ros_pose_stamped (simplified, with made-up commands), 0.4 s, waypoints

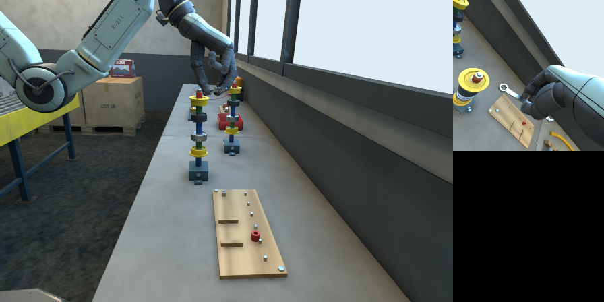R 701 1 296, 2 -19 -98, 100 8 1, 9, tips 20 43 149, 31 70 150, 8 71 149, -14 51 68. Camera 621 -691 394, 16 92 -35, 99 -16 5
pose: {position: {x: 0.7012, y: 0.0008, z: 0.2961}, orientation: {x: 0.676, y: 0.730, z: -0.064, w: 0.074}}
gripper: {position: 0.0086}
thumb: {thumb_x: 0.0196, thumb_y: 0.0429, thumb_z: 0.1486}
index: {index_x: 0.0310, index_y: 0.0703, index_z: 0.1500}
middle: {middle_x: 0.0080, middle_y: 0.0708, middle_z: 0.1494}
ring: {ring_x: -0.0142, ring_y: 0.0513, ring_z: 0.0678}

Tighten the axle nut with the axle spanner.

pose: {position: {x: 0.6869, y: 0.0607, z: 0.3223}, orientation: {x: 0.656, y: 0.736, z: -0.110, w: 0.126}}
gripper: {position: 0.0000}
thumb: {thumb_x: 0.0207, thumb_y: 0.0561, thumb_z: 0.1445}
index: {index_x: 0.0299, index_y: 0.0645, index_z: 0.1481}
middle: {middle_x: 0.0073, middle_y: 0.0652, middle_z: 0.1476}
ring: {ring_x: -0.0143, ring_y: 0.0513, ring_z: 0.0677}
